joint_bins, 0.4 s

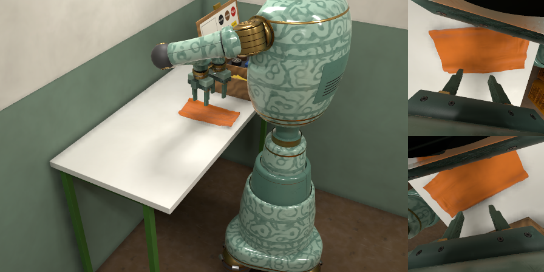R joints 62 6 -91 90 91 -103 28, 358 36 90, -1 0 -100, 100 0 -1, 57. L joints 76 35 -107 109 89 -83 15, 369 139 90, 1 0 -100, -100 -1 -1, 57. Torso joints 421. Base. Camera -809 1352 1075, 57 -59 -57, -72 -69 0

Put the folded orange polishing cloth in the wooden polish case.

128 121 131 113 128 131 76 139 125 132 126 139 121 127 179 133 128 128 128 128
